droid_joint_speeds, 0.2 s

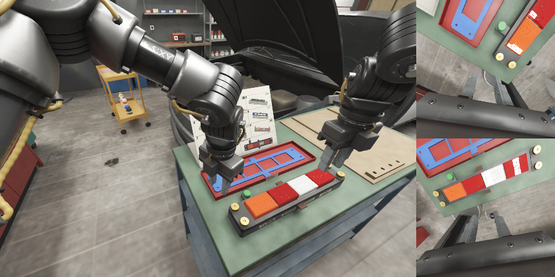R joints 138 30 -125 109 -69 36 -41, 486 -254 249, -1 0 -100, 40 -92 -1, 35. L joints 130 -1 -123 106 -47 30 -22, 456 19 164, 0 0 -100, -63 -77 0, 36. Torso joints 764. Base. Camera 137 11 556, 80 10 -59, 12 -99 0

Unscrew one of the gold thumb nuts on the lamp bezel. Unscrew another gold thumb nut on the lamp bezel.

[-0.29, 0.07, -0.01, -0.38, -0.14, -0.20, 1.76, 0.68, 0.04, -0.26, -0.15, 0.01, 0.34, -0.05, -1.81, 0.67, 0.002, 0.000, 0.000, 0.00]
